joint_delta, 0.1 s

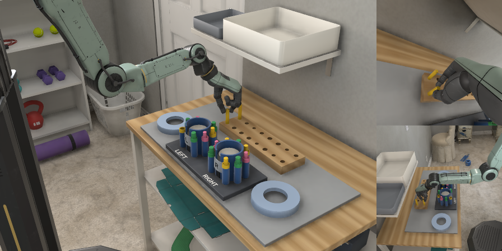R joints -29 14 79 -23 -64 40, 621 239 107, 0 0 -100, 99 -11 0, 1, tips 19 41 149, 22 71 151, 8 52 89, -14 48 80. Torso joints 775. Base. Camera 259 -1115 857, 13 85 -51, 98 -17 -4

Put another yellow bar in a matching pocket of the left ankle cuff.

R500500500500500500499t502513496i502489496m500499496r500500496 B500500500
